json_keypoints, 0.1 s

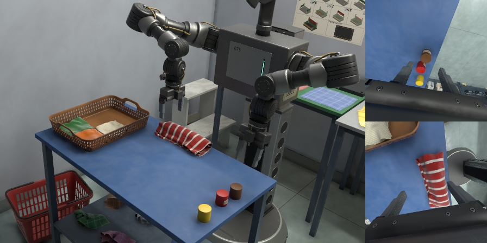R 409 -178 144, 0 -1 -100, -100 0 0, 104. L 478 271 147, 26 0 -97, 1 100 0, 64. Base. Camera 1591 918 947, -67 -58 -47, -68 73 7
{"right": {"points": [408.5, -177.1, 263.6, 470.6, -178.3, 143.6, 346.5, -178.1, 143.6]}, "left": {"points": [446.6, 271.3, 262.8, 478.1, 313.0, 146.8, 477.5, 228.5, 147.1]}, "base": [0.0, 0.0, 0.000]}

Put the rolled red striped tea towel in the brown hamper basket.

{"right": {"points": [385.8, -149.4, 242.1, 447.4, -150.1, 121.8, 323.3, -150.1, 122.3]}, "left": {"points": [446.7, 271.4, 262.8, 478.2, 313.0, 146.8, 477.6, 228.5, 147.1]}}
